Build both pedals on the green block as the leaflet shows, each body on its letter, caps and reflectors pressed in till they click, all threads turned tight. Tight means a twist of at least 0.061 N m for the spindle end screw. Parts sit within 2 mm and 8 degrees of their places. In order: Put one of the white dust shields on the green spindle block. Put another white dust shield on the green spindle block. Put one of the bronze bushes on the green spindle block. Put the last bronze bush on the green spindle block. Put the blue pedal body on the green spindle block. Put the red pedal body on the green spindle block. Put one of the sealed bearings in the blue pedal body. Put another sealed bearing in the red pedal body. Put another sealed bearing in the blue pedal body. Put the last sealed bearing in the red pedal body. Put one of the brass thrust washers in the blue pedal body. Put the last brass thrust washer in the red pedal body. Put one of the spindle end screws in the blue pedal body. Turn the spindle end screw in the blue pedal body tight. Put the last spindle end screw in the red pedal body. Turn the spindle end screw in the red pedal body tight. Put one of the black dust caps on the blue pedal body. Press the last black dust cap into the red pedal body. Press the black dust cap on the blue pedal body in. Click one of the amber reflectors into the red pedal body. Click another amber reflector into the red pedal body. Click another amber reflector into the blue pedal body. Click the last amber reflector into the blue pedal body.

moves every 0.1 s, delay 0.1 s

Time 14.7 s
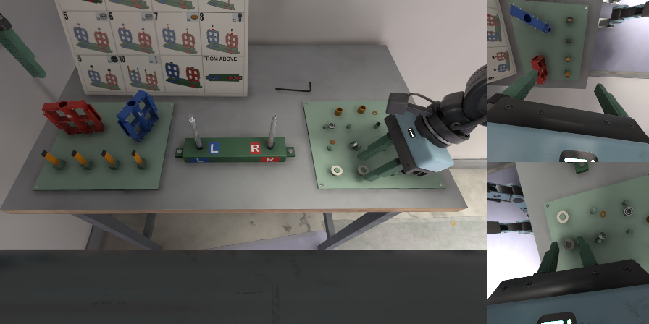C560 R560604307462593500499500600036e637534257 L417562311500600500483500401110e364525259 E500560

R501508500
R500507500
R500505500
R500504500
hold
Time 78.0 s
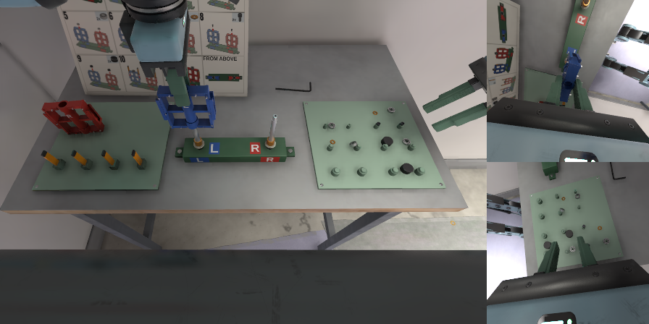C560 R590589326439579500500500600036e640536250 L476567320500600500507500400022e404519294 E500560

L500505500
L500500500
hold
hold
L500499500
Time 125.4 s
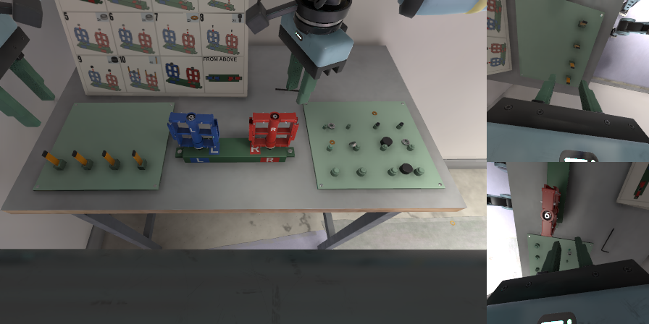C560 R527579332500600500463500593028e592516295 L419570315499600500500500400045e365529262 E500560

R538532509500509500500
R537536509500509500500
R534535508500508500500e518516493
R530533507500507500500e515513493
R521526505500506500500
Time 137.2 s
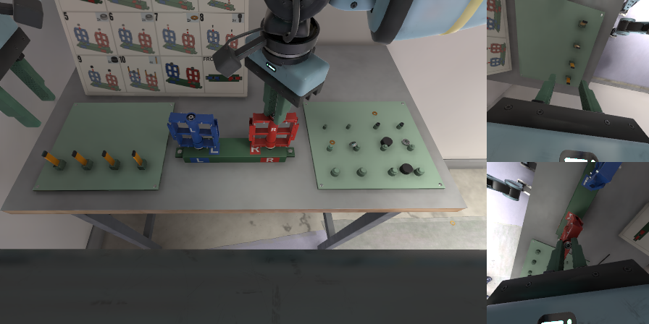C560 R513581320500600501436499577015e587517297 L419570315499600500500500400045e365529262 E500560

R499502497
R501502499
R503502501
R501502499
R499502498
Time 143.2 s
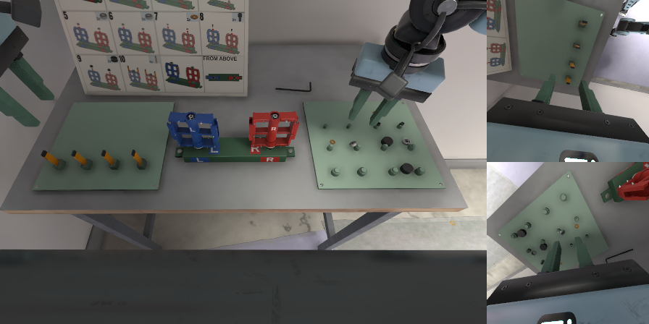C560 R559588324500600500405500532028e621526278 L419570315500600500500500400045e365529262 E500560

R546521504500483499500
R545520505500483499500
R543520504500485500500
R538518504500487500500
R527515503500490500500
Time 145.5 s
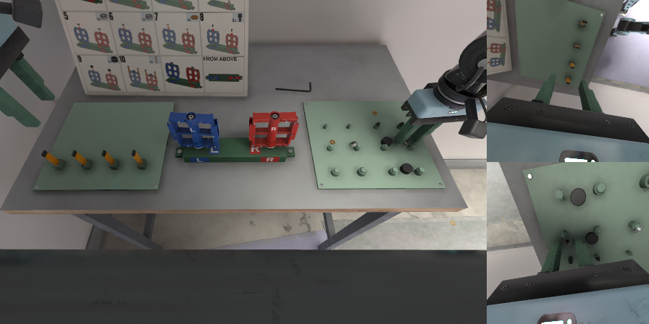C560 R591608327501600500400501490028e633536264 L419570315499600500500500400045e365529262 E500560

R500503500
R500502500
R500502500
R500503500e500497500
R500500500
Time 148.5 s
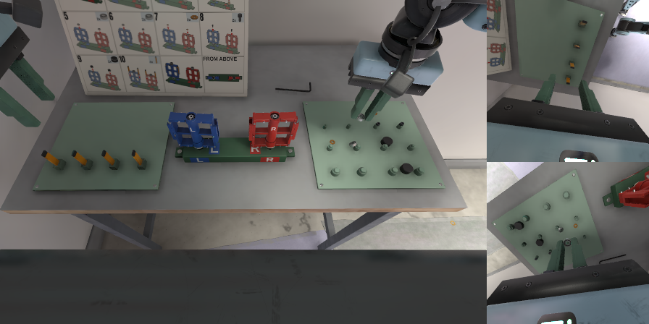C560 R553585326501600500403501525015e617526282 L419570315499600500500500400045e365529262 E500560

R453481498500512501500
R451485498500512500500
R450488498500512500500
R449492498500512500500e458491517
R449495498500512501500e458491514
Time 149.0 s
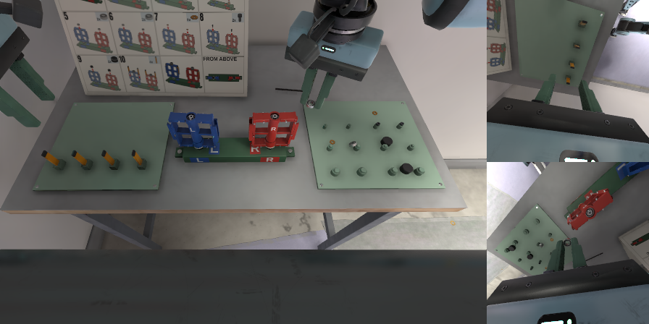C560 R527576324501600500411501546015e597519294 L419570315499600500500500400045e365529262 E500560

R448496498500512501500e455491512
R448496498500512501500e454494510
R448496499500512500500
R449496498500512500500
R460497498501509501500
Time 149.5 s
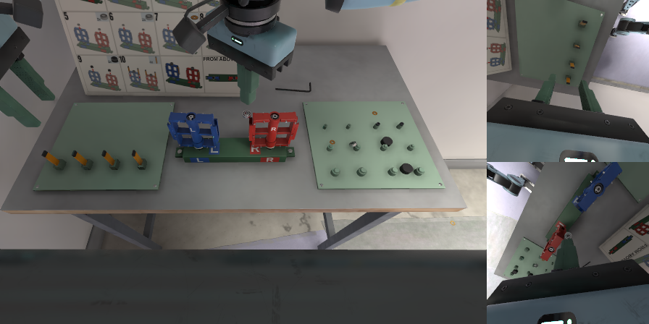C560 R499574324500600499424501565000e572515300 L419570315499600500500500400045e365529262 E500560

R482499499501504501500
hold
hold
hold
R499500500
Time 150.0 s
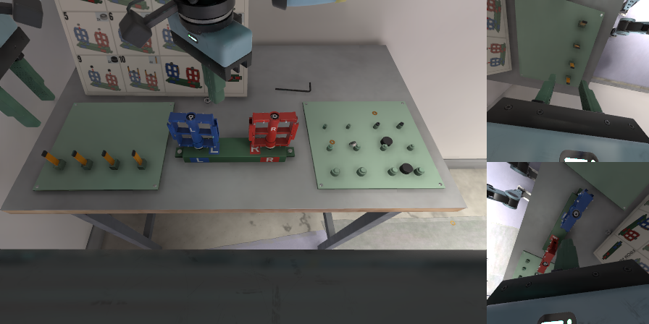C560 R488573323500600500430500571000e562515300 L419570315499600500500500400045e365529262 E500560

hold
hold
R499501506501497500528
R496502513501494499500
R493504522502490498500
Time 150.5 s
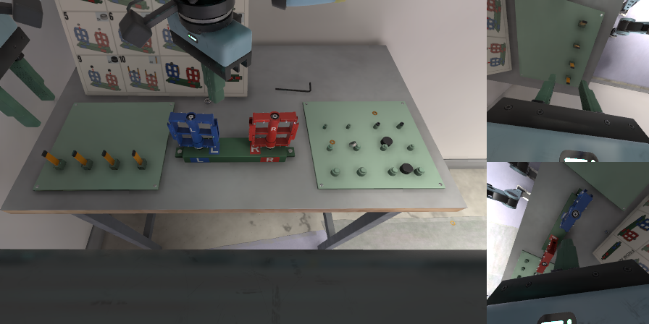C560 R488573324500600501429499570000e562515301 L419570315499600500500500400045e365529262 E500560

R491506530503487498500
R489508535504484498500
R489509536504483497500
R488514535504483497500
R488518533505483498500
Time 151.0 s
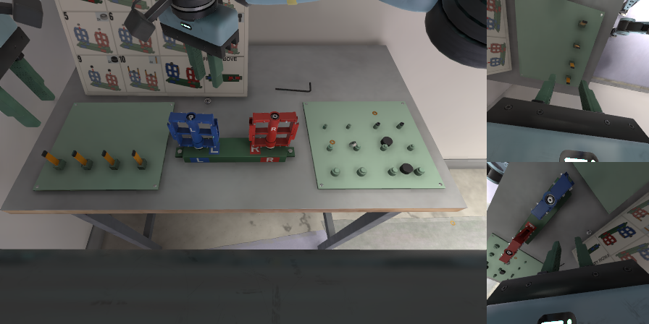C560 R483576340503600506413500550028e550520301 L419570315499600500500500400045e365529262 E500560

R488522531505483499500
R489525529505482499500
R491529524505482499500
R493532518505483499500
R496534512505485500500e498524501
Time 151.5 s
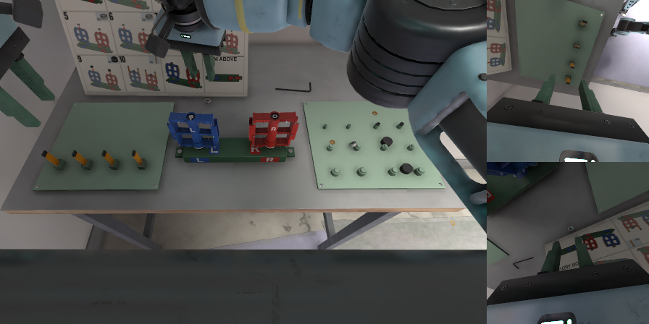C560 R477589356503599515402500519028e536531299 L419570315499600500500500400045e365529262 E500560

R499534507504488500500
R500529504503492500500
R499521502502496500500
R499513500501498500500
R500507500
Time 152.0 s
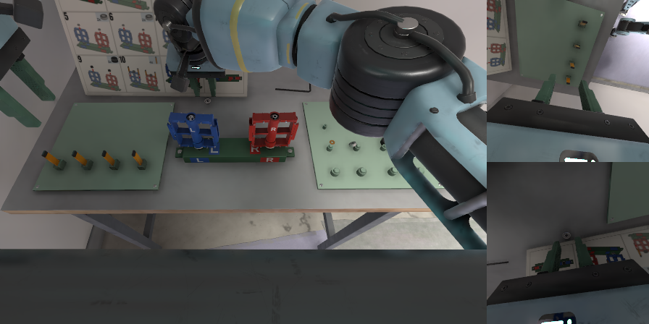C560 R476605359500598520400500500028e535541299 L419570315499600500500500400045e365529262 E500560

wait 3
R500500500
hold
hold
R500501500
R500503500
R501504499
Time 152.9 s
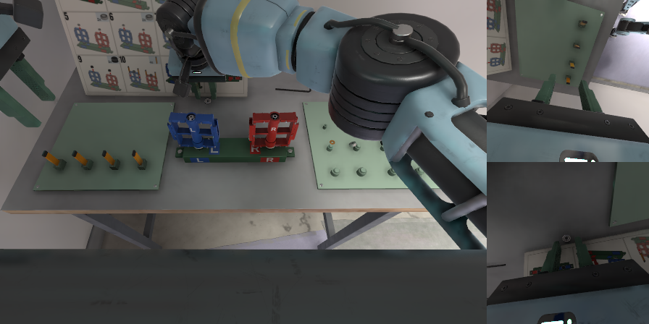C560 R476607359500598521400500499028e535542299 L419570315499600500500500400045e365529262 E500560

R501505499
R501505500
R500505500
R500505500
R500505500
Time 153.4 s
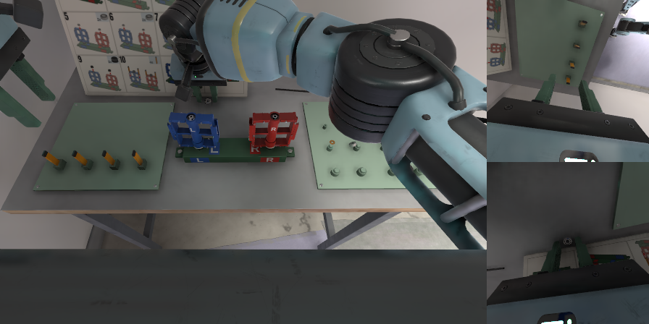C560 R477609359500598521400500499028e536543299 L419570315499600500500500400045e365529262 E500560

R500504500
R500503500
R500503500
R500500500
hold
hold
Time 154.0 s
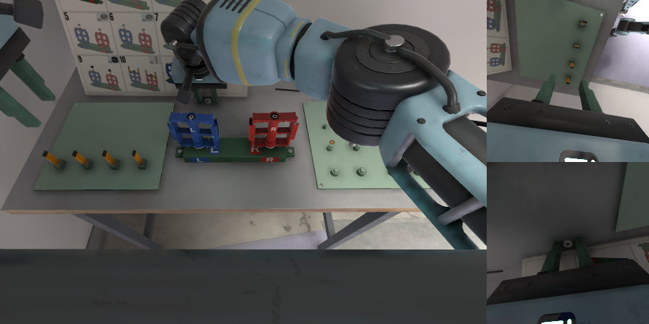C560 R477611359500598521400500499028e535544299 L419570315499600500500500400045e365529262 E500560

hold
hold
hold
hold
R500500500500501500472
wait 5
R500498499
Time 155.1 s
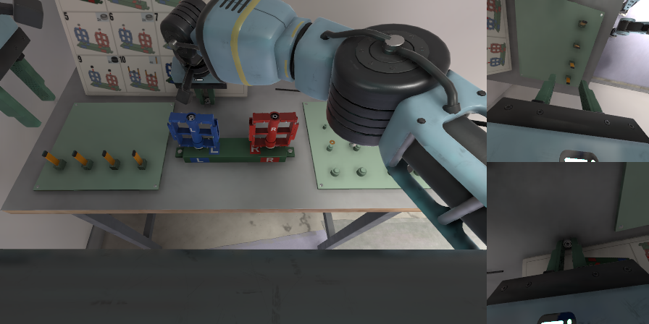C560 R477611359500598521400500500015e535544299 L419570315499600500500500400045e365529262 E500560

R501497498499501500500
R505496495496504501500
R509497492493507501500
R511498490491510501500
R511499487490511501500
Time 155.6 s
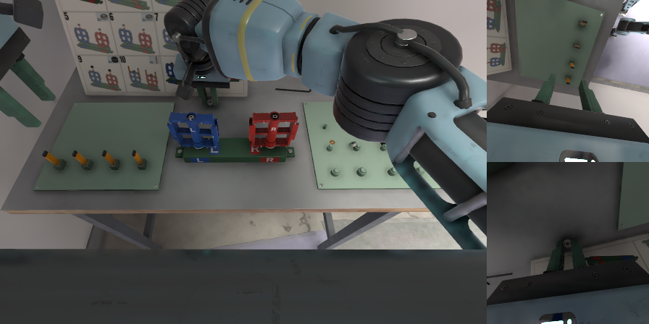C560 R479609356500599514400499508015e537543300 L419570315499600500500500400045e365529262 E500560

R512499488490511501500
R511500490491509501500
R506502493495505501500
R502504497498502500500
R500503499499501500500
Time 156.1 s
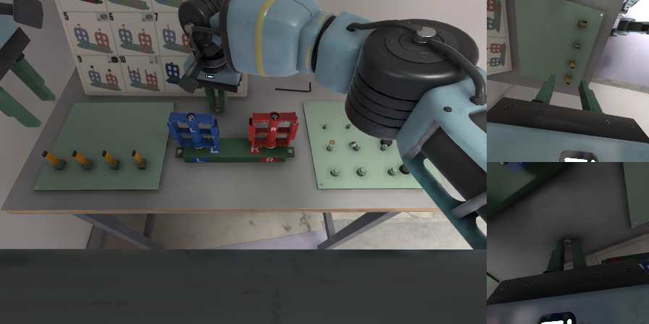C560 R484610351500600500403500523015e542544301 L419570315499600500500500400045e365529262 E500560

R500501500500500500512
R500500500500500500500
hold
hold
hold
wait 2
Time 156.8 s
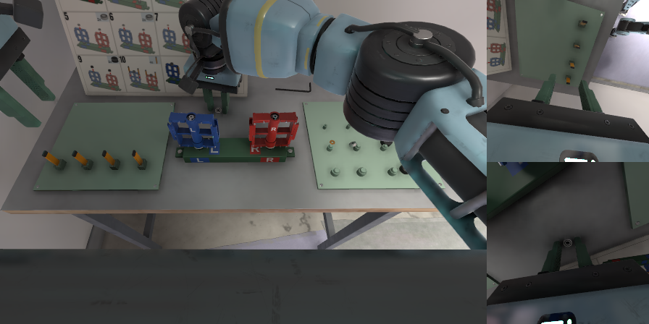C560 R484610351500600500403500524027e542544301 L419570315499600500500500400045e365529262 E500560

R500501499
R499502498501500500500
R499503499
hold
R500502500
R500503500
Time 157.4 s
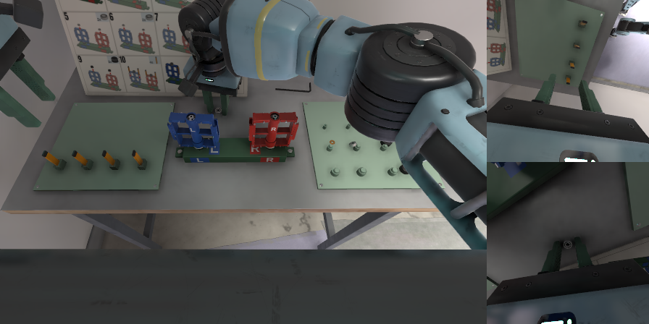C560 R484611351500600500403500524027e542545301 L419570315499600500500500400045e365529262 E500560

R500503500
R500500500
hold
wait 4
R500499500
R500498500500500500473
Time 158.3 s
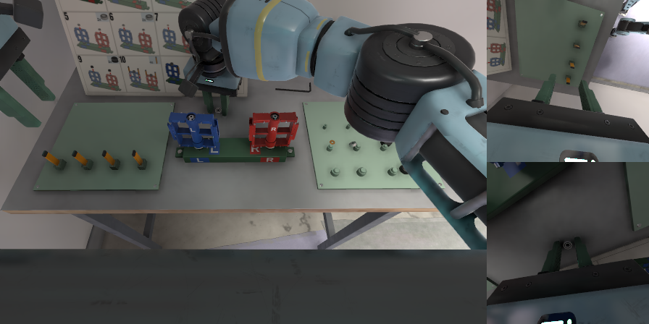C560 R484611351500600500403500524027e542545301 L419570315499600500500500400045e365529262 E500560

hold
hold
hold
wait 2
R500497500
R500493500
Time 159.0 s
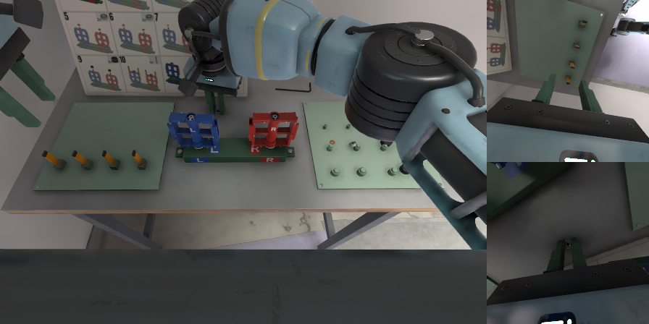C560 R484611351500600500403500524015e542545301 L419570315499600500500500400045e365529262 E500560

R500487499
R500481497
R500473495
R500468492
R500464489500503500500
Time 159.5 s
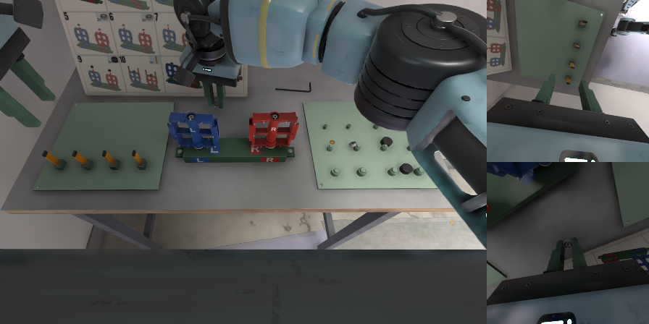C560 R484602349500600501403500524015e544540302 L419570315499600500500500400045e365529262 E500560

R499463485499506500500
R497464479499512500500
R494467473499519500500
R493470468499525499500
R493473465499527499500
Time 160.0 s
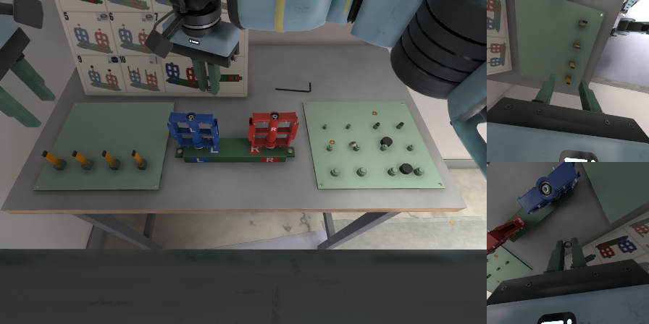C560 R482583340500600500409499541015e550528302 L419570315499600500500500400045e365529262 E500560

R492479465500526500500
R493486469500522500500
R494495478499515500500
R496501488499508500500
R497504495
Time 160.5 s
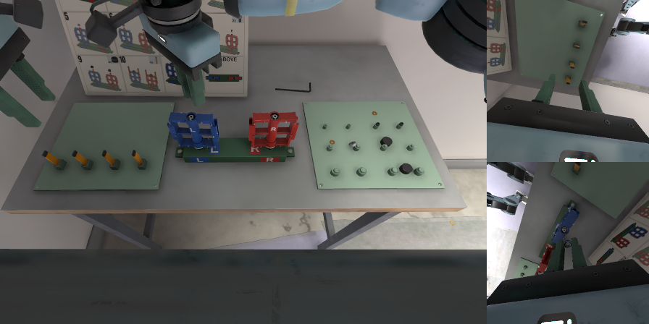C560 R478574323500600500433500575015e553521301 L419570315499600500500500400045e365529262 E500560

R498504498500501500500
hold
R499501499
hold
hold
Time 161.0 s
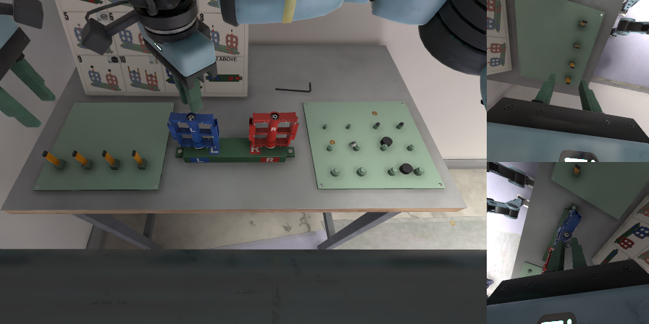C560 R477575322500600500436500577015e552522301 L419570315499600500500500400045e365529262 E500560

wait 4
R500501500
R499503500
R499504499
R498504498
R498505498
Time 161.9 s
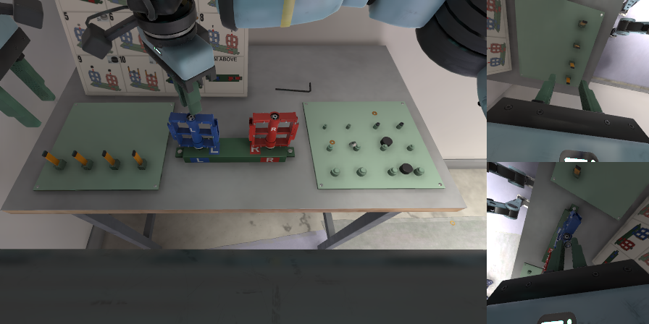C560 R477576321500600500436500577015e552522301 L419570315499600500500500400045e365529262 E500560

R498505498
R498505498
R498505499
R499505499
R500504499
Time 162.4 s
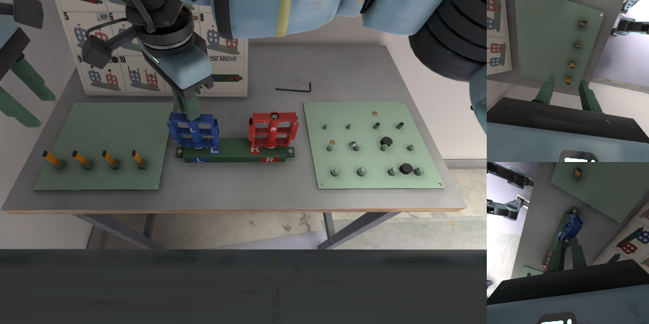C560 R476579320500600500436500577015e551524302 L419570315499600500500500400045e365529262 E500560

R500503500
R500503500
R500503500
R500504500
R500500500
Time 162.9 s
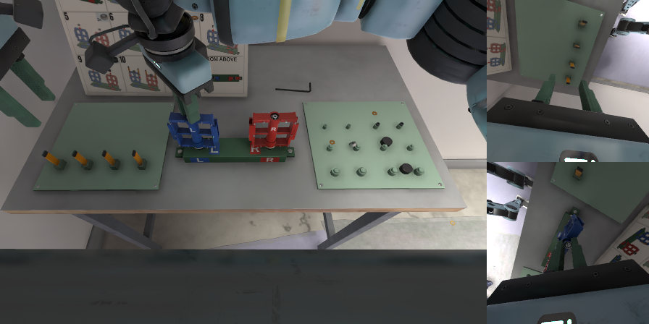C560 R476580320500600500436500577015e551525302 L419570315499600500500500400045e365529262 E500560

hold
hold
hold
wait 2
R500500499
R500501498
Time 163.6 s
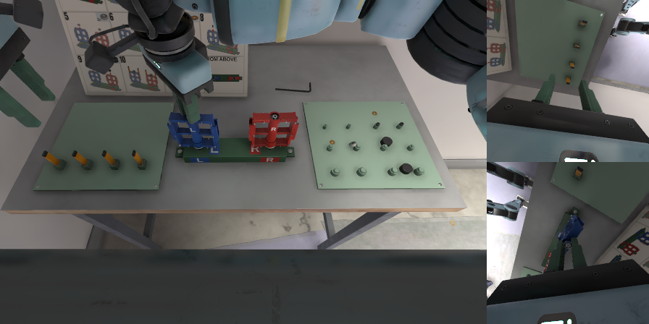C560 R476580320500600500436500577015e551525302 L419570315499600500500500400045e365529262 E500560

R501501500
R503500502
R501500501
R498500499
R498500500
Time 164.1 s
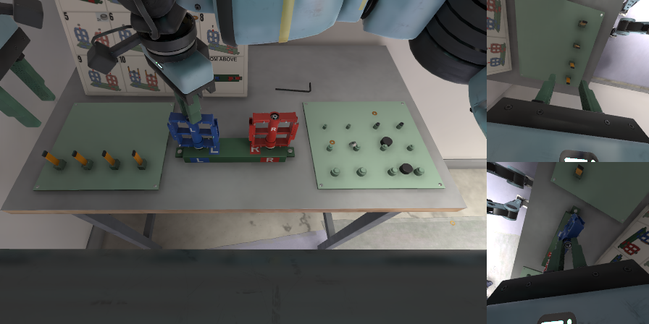C560 R476580320500600500436500577015e552525302 L419570315499600500500500400045e365529262 E500560

R501500502
R501500501
R498500499
R499500499
R501500502
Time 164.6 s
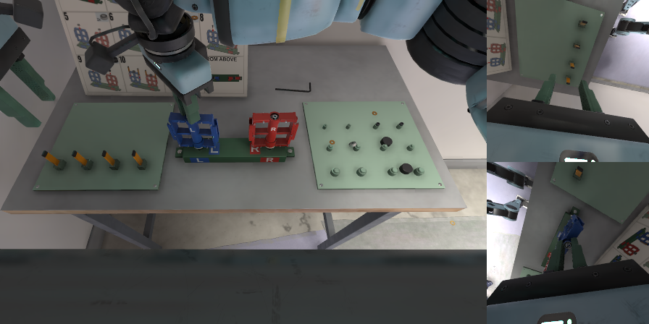C560 R476580320500600500436500576015e551525302 L419570315499600500500500400045e365529262 E500560

R500500501
R498500499
R499500500
R502500502
R501500501
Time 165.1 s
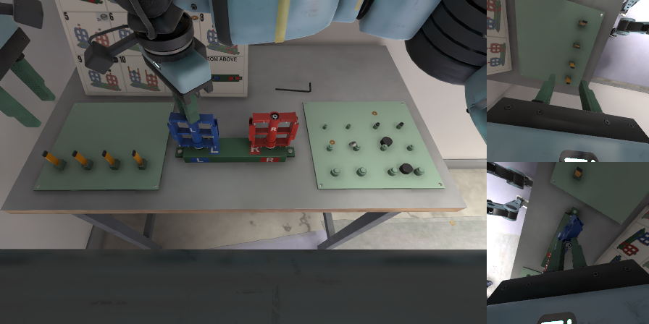C560 R476580321500600500436500576015e551525302 L419570315499600500500500400045e365529262 E500560

R498500499
R499500500
R502500502
R502501501
R500501498
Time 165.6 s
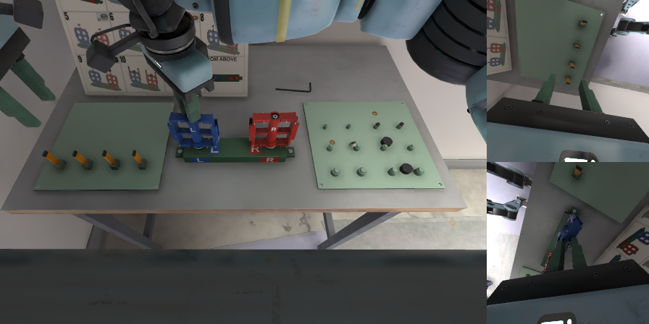C560 R476580321500600500436500577015e551525302 L419570315499600500500500400045e365529262 E500560

hold
hold
hold
R500501500500500500510
R500501500500500500508
hold
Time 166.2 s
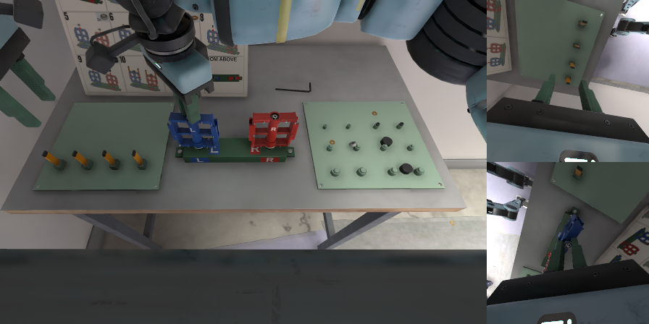C560 R476581320500600500436500577018e551525302 L419570315499600500500500400045e365529262 E500560

hold
hold
hold
R500500500500500500486
hold
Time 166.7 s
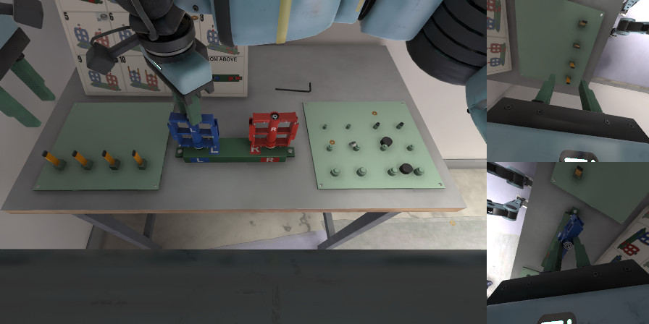C560 R476581320500600500436500577023e551525302 L419570315499600500500500400045e365529262 E500560

hold
hold
R500500500500500500494
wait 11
R499501498
R499502496
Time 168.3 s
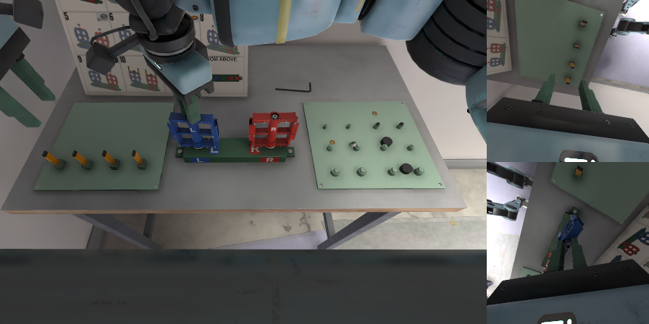C560 R476581320500600500436500577015e551525302 L419570315499600500500500400045e365529262 E500560

R502502498
R505502501
R502502500
R497502498
R499502500
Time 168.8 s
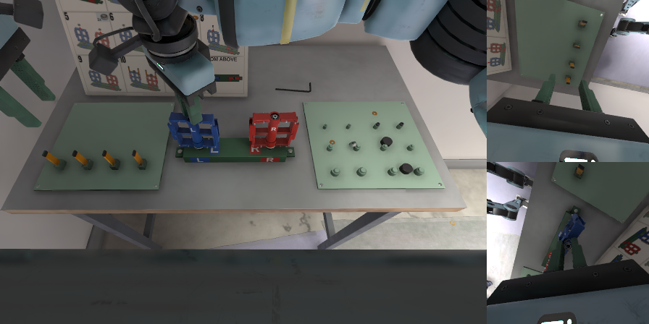C560 R477581320500600500436500577015e552525302 L419570315499600500500500400045e365529262 E500560

R502501503
R501501501
R497502498
R499502499
R502502502
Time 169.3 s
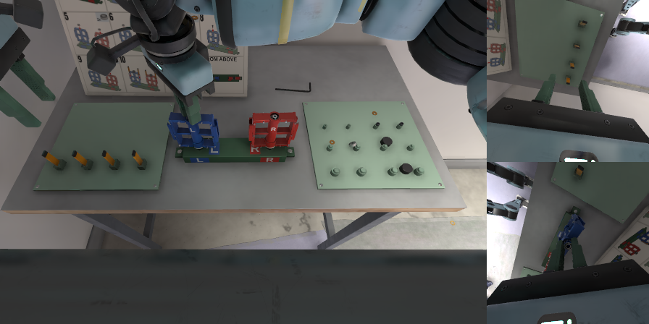C560 R476581320500600500436500577015e551525302 L419570315499600500500500400045e365529262 E500560

R501501501
R498502499
R499502500
R502501503
R500501501
